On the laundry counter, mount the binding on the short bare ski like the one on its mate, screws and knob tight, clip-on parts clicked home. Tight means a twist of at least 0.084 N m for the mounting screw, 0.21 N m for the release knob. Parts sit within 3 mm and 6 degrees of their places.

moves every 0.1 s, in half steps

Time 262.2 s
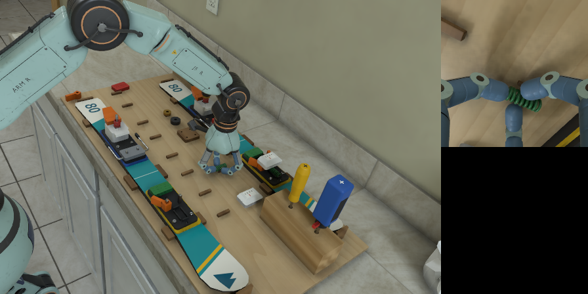C538 R522682456500600500580500559017t500485631i514507632m483509634e453574431

R500492500t500499500
R500484500m505498497
R500480500t500501500
R500480500t500501500m503499499
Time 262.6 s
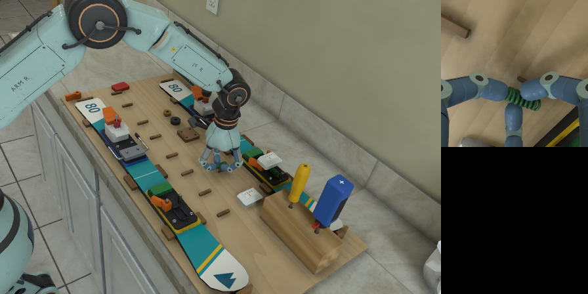C538 R521679456500600500580500559016t500484631i514507632m485508632e452573430

R500482500i497500499
R500488500
hold
R500500500i497499499m504499498
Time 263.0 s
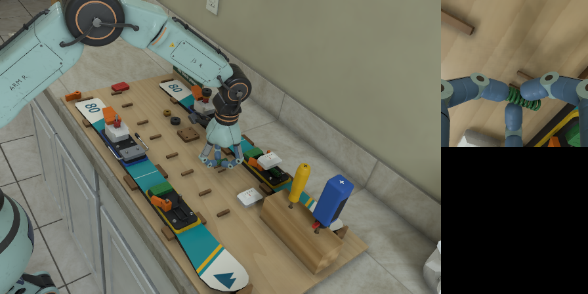C538 R521676456500600500580500559015t500485632i514507632m485507632e451572430

Rm503499499
R499496499500498500500
R494478489500488500500
R489460474500474500500m503499498
